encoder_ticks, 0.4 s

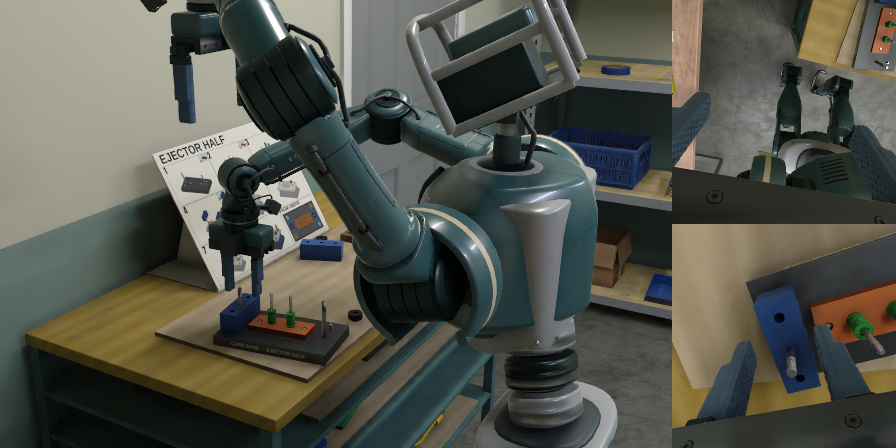R joints 107 10 -117 75 -67 72 -38, 521 -33 96, 1 0 -100, -100 -9 -1, 47. L joints -15 147 54 79 145 -115 38, 347 231 496, 0 0 -100, 0 -100 0, 110. Torso joints 411. Base. Camera -332 1073 713, 48 -81 -34, -86 -51 0
3266,2159,712,2897,1290,2868,1614,47,1874,3718,2665,2944,3694,738,2484,110,411,0,0,2048

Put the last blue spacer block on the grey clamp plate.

3292,2256,685,2929,1296,2869,1720,47,1874,3719,2665,2944,3694,737,2484,110,411,0,0,2048
